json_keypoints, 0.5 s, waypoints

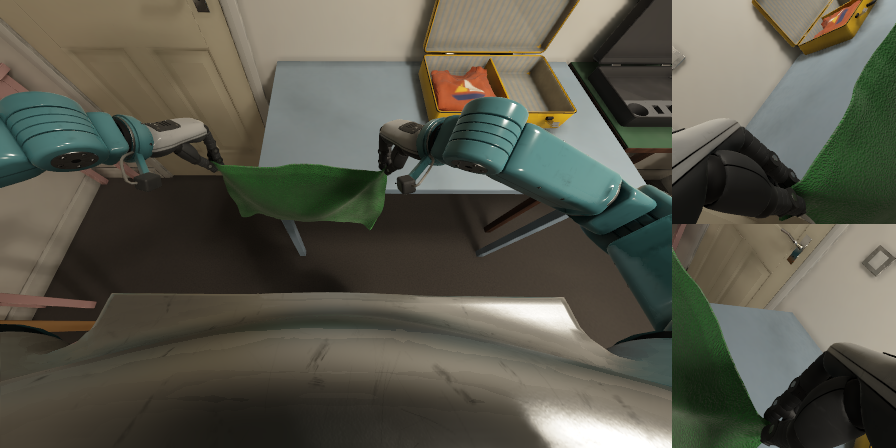R 435 -102 172, 10 5 -99, 90 42 11, 0, tips 15 36 126, 21 50 126, 5 45 124. L 436 262 172, 9 -4 -99, -90 42 -10, 0, tips 16 -40 126, 23 -53 127, 4 -48 126. Base. Head 1 66. Camera 130 1 554, 41 0 -91, 1 -100 0
{"right": {"points": [423.7, -107.7, 291.7, 426.3, -106.1, 171.3, 444.4, -97.8, 173.5], "thumb": [14.8, 36.0, 125.5], "index": [21.2, 50.2, 125.5], "middle": [4.7, 44.9, 123.6]}, "left": {"points": [424.8, 267.7, 291.3, 427.2, 266.5, 170.9, 445.2, 258.0, 173.0], "thumb": [15.5, -40.3, 126.1], "index": [23.0, -53.5, 126.6], "middle": [4.0, -48.3, 126.2]}, "base": [0.0, 0.0, 0.000], "head": [0.009, 1.153]}

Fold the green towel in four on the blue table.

{"right": {"points": [429.7, -107.7, 287.8, 432.4, -106.1, 167.4, 450.4, -97.8, 169.6], "thumb": [16.9, 54.3, 119.3], "index": [19.7, 38.1, 121.1], "middle": [4.8, 44.4, 123.0]}, "left": {"points": [430.9, 267.7, 287.4, 433.1, 266.6, 167.0, 451.3, 258.0, 169.1], "thumb": [16.1, -60.2, 119.2], "index": [20.3, -39.6, 121.3], "middle": [4.6, -42.5, 123.2]}}
